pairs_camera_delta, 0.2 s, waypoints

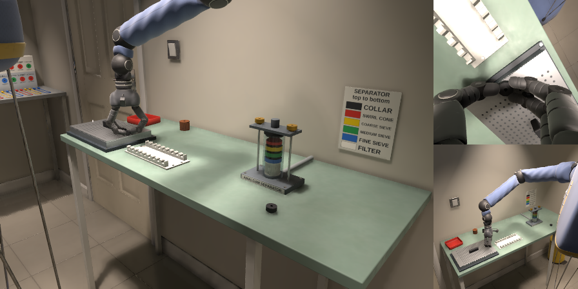R -347 -42 1294, 0 95 31, -100 3 -9, 14, tips 0 -22 158, 15 14 160, -15 14 160. Base. Camera 1267, 0 -95 -32

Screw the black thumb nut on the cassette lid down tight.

position x=+0 y=-1 z=+0 rotation rx=+0.1 ry=+18.4 rz=+6.3 grip=-13 thumb thumb_x=+0 thumb_y=+12 thumb_z=-6 index index_x=+0 index_y=-9 index_z=-4 middle middle_x=+0 middle_y=-11 middle_z=-5
